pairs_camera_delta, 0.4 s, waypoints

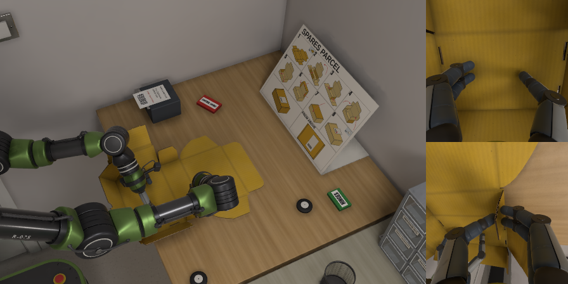R -48 190 1522, -21 52 83, 38 82 -42, 4, tips 0 -8 139, 12 14 143, -12 13 143. L -201 164 1586, 25 51 82, 30 77 -57, 76, tips 0 47 145, 12 -46 146, -12 -46 146. Base. Camera 2121, 0 -63 -78

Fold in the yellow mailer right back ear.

R: position x=-3 y=-4 z=+9 rotation rx=-7.2 ry=-0.7 rz=-1.3 grip=+32 thumb thumb_x=+0 thumb_y=-18 thumb_z=+6 index index_x=+0 index_y=+15 index_z=+6 middle middle_x=+0 middle_y=+11 middle_z=+5 | L: position x=+0 y=+8 z=+13 rotation rx=-0.1 ry=+0.0 rz=+0.1 grip=+1 thumb thumb_x=+0 thumb_y=+2 thumb_z=+1 index index_x=+0 index_y=+0 index_z=+0 middle middle_x=+0 middle_y=+3 middle_z=+2 | base forward=+0 left=+0 turn_left=+0.0
